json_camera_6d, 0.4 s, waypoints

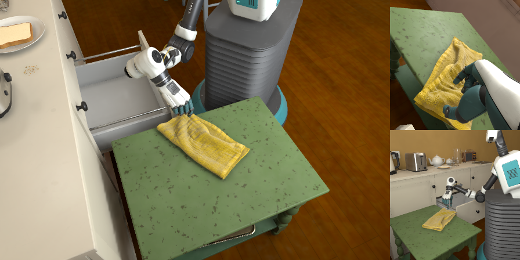R -46 -73 1031, 7 57 82, 77 49 -41, 30, tips 15 15 124, 16 78 125, 6 43 75, -10 40 66, -21 39 59. Camera 1383, 0 -60 -80
{"arm": {"position": [-0.046, -0.073, 1.031], "rotation": [0.636, -0.655, 0.408, 0.769, 0.491, -0.410], "gripper": 0.030, "thumb": [0.015, 0.015, 0.124], "index": [0.016, 0.078, 0.125], "middle": [0.006, 0.043, 0.075], "ring": [-0.010, 0.040, 0.066], "little": [-0.021, 0.039, 0.059]}}

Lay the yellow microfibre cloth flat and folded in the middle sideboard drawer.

{"arm": {"position": [-0.056, -0.029, 1.045], "rotation": [0.699, -0.640, 0.319, 0.707, 0.548, -0.447], "gripper": 0.030, "thumb": [0.015, 0.016, 0.124], "index": [0.015, 0.078, 0.125], "middle": [0.006, 0.043, 0.075], "ring": [-0.010, 0.040, 0.066], "little": [-0.021, 0.039, 0.059]}}
